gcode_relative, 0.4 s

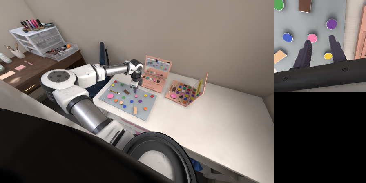R 651 235 69, 2 0 -100, 99 11 2, 36. Base. Camera 238 32 623, 56 27 -78, 43 -90 0

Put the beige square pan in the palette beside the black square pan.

G91 G1 X-83.2 Y47.2 Z-10.8 A0.0 B-0.1 C2.4 S36.3
